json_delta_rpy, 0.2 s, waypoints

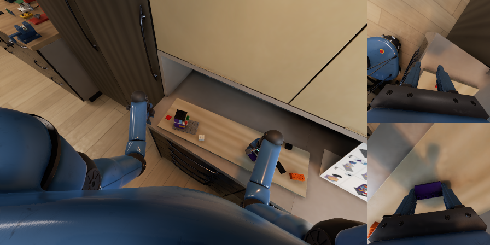R 448 -308 786, 0 0 -100, 73 69 0, 62. L 517 332 823, 8 -2 -100, 100 0 8, 41. Base. Camera 96 16 1596, 50 12 -86, 23 -97 0

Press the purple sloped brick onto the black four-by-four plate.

{"right": {"position": {"x": 1.2, "y": 3.9, "z": 5.3}, "rotation": {"roll": 0.0, "pitch": 0.0, "yaw": -0.5}, "grip": 0.55}, "left": {"position": {"x": 0.1, "y": 0.1, "z": -0.2}}, "base": {"forward": 0.1, "left": -0.1, "turn_left": 0.0}}
